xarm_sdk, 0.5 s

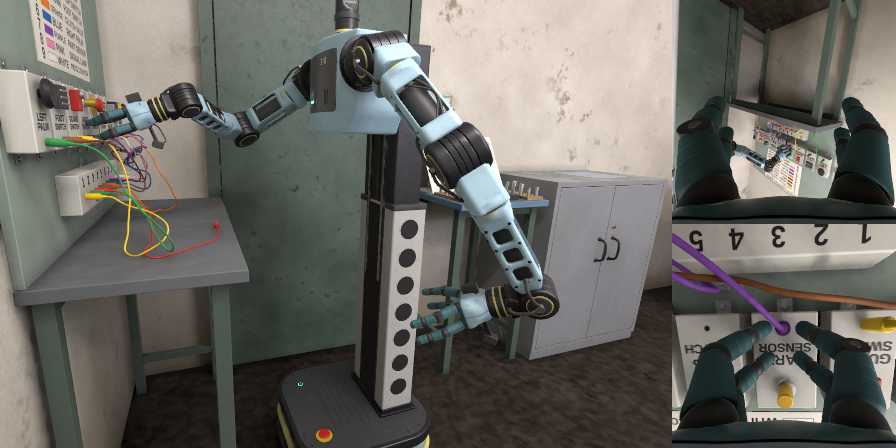R 652 -120 1089, 93 -6 -35, 7 100 2, 23, tips 19 -20 130, 19 19 130, -19 18 130, -19 -18 130. L 3 366 724, 64 -67 -39, 68 72 -12, 112, tips 19 66 131, 19 -66 131, -19 -66 131, -19 66 131. Base. Camera 467 991 1101, -36 -90 -24, -93 37 2
right.set_servo_cartesian([651.7, -120.5, 1089.1, 177.2, 69.4, 173.5])
right.set_gripper_position(174)
right.move_thumb(19.1, -19.9, 130.5)
right.move_index(18.6, 19.1, 130.0)
right.move_middle(-18.6, 17.9, 129.6)
right.move_ring(-18.6, -17.8, 129.8)
left.set_servo_cartesian([3.3, 365.6, 723.7, -162.2, 65.9, 153.1])
left.set_gripper_position(850)
left.move_thumb(18.6, 66.0, 131.1)
left.move_index(18.6, -66.1, 131.0)
left.move_middle(-18.6, -66.1, 131.0)
left.move_ring(-18.6, 66.1, 131.1)
base.move(0.0, 0.0, 0.0)

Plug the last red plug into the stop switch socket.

right.set_servo_cartesian([628.2, -119.6, 1099.7, 178.1, 64.6, 176.7])
right.set_gripper_position(197)
right.move_thumb(19.1, -21.0, 131.5)
right.move_index(18.6, 20.9, 130.6)
right.move_middle(-18.6, 20.5, 130.9)
right.move_ring(-18.6, -20.6, 131.1)
left.set_servo_cartesian([3.2, 365.5, 723.9, -162.4, 65.9, 152.9])
left.move_thumb(18.6, 66.1, 131.0)
left.move_ring(-18.6, 66.1, 131.0)
base.move(0.1, 0.0, 0.0)
